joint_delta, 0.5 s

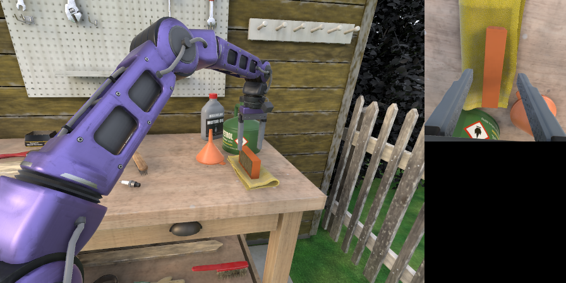R joints 38 48 -25 57 19 78 -53, 426 -489 105, 0 0 -100, 12 99 0, 60. Torso joints 70. Camera -159 -137 379, 87 -32 -36, -34 -94 2

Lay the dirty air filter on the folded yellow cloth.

R475400488574472526499500
